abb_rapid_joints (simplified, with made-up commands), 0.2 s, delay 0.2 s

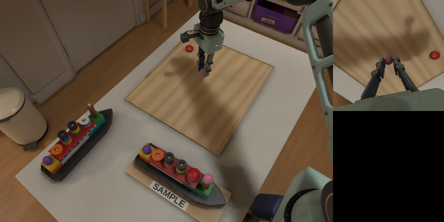R joints 44 57 13 75 -15 49 -93, 514 -358 81, 0 0 -100, 91 -42 0, 24. Torso joints 385. Base. Camera 218 230 767, 35 -42 -83, -79 -61 -2
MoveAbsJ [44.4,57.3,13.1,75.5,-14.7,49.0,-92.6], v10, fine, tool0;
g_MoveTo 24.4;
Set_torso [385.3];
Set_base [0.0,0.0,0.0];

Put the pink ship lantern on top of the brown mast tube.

MoveAbsJ [36.7,53.0,14.7,79.4,-15.7,49.6,-89.1], v300, fine, tool0;
g_MoveTo 11.6;
Set_base [0.1,0.0,0.0];
